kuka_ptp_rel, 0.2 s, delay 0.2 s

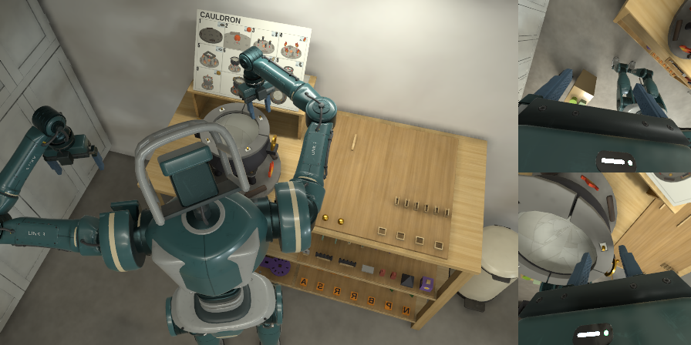R joints 97 24 -94 63 100 -103 17, 544 -178 283, -20 -8 -98, 39 -92 -1, 50. L joints 135 83 -101 122 -66 115 -136, 299 364 403, 0 0 -100, 0 -100 0, 110. Torso joints 465. Base. Camera -483 -111 1469, 55 -3 -84, -10 -99 -4

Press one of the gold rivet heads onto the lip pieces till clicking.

R: PTP_REL {A1 2.35, A2 7.85, A3 -0.18, A4 13.51, A5 1.98, A6 1.40, A7 5.87}
R: GRIP(33.5)
L: PTP_REL {A1 0.04, A2 -0.03, A3 0.03, A4 -0.20, A5 0.03, A6 0.11, A7 -0.13}
SET_torso({t1 -1.0})
